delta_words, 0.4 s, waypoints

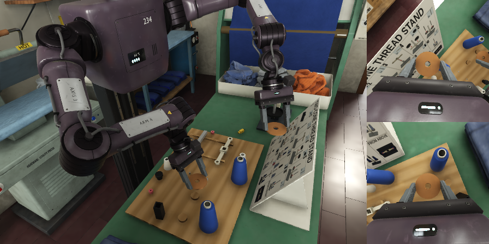R -11 616 542, 30 90 -30, -72 0 -70, 63. L 264 476 630, 7 91 -42, -99 0 -15, 63. Base. Camera 756, -5 57 82, 100 9 0

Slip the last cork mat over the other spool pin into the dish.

R right 49 up 63 near 2 tipaway 0 close 9 L right 1 close 10 B500500500
